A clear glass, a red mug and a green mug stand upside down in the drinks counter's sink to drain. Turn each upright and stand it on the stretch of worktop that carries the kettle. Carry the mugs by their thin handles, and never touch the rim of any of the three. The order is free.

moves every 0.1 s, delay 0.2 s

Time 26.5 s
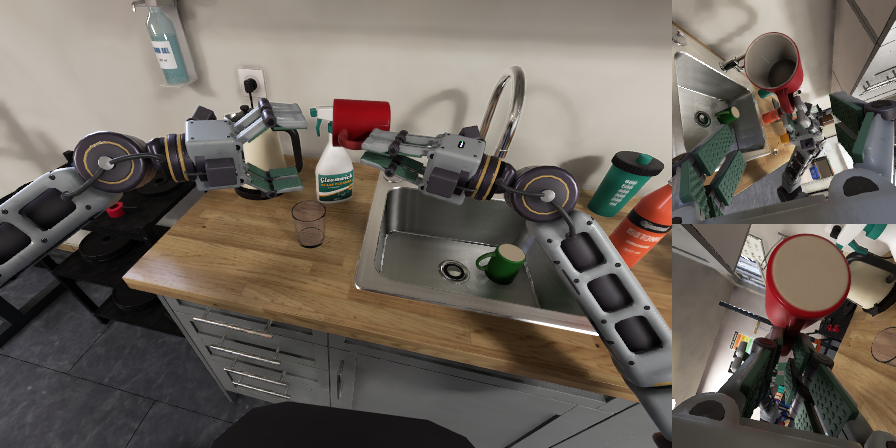C542 R514554355411494545497600509014e617613263 L484551350594509533513401491098e360586271

hold
hold
R501498498
hold
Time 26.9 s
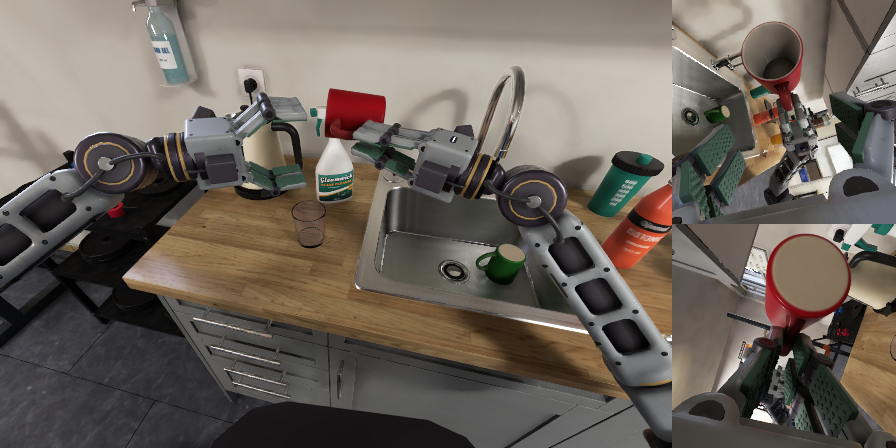C542 R512551354413490548492600506014e615614264 L485549350594506533508401494098e361587271

hold
R500498498502500501500
R501498498 L502498498
R501498499501500500500
R501498499
hold
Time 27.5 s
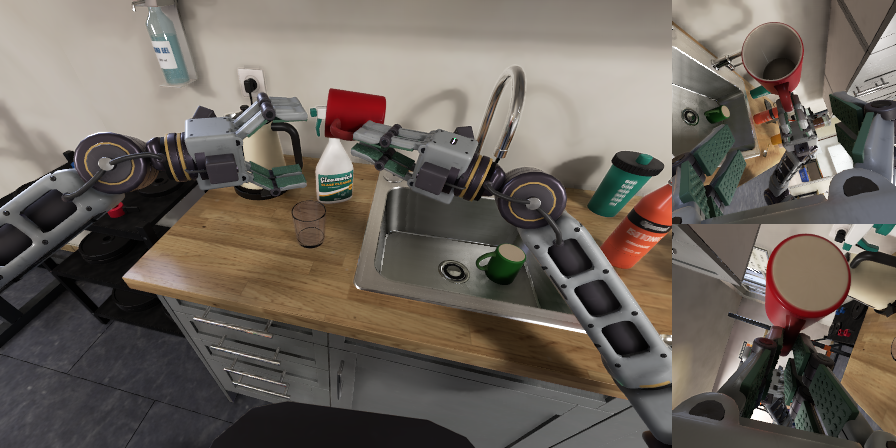C542 R512551354413489548491599507014e615614263 L485549350594506533508401494098e361587271

L500499498
L501499498500500500460
L505497500500500500460
L510496502500500500460
L516495504500500500460
